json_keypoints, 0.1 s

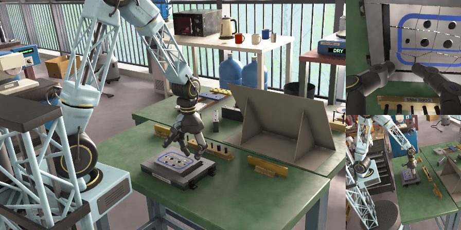R 510 -137 81, 1 -1 -100, 17 99 -1, 28, tips 0 -26 176, 30 124 158, 0 25 178, -30 124 157. Camera -524 -843 767, 74 56 -38, 57 -82 -9
{"arm": {"points": [509.4, -136.0, 201.1, 506.0, -160.6, 81.3, 514.2, -113.4, 80.9], "thumb": [0.0, -26.5, 175.9], "index": [30.3, 123.5, 158.1], "middle": [0.0, 24.7, 178.2], "ring": [-30.3, 124.4, 157.3]}}

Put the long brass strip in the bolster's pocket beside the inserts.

{"arm": {"points": [518.2, -152.4, 222.0, 512.1, -175.2, 102.0, 525.1, -129.7, 102.0], "thumb": [0.0, -26.9, 176.0], "index": [30.3, 124.8, 157.2], "middle": [0.0, 23.7, 178.2], "ring": [-30.3, 124.9, 157.0]}}
